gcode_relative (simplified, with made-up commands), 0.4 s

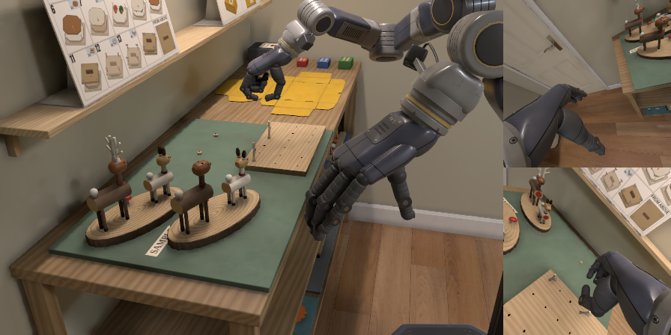R 515 -253 160, 8 1 -100, 100 3 8, 5, tips 17 32 106, 18 62 108, 6 43 74, -10 40 66, -22 39 60. L 374 380 234, 0 0 -100, -99 -17 0, 96, tips 15 12 123, 21 -106 124, 4 -106 125, -13 -107 122, -28 -104 102. Base. Camera 475 897 565, 5 -89 -45, -100 -4 -3

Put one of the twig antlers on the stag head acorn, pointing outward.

T1 G91 G1 X-9.0 Y-57.0 Z-13.5 A-0.2 B-0.1 C-9.2 S6.1
T2 G91 G1 X0.0 Y-0.3 Z0.1
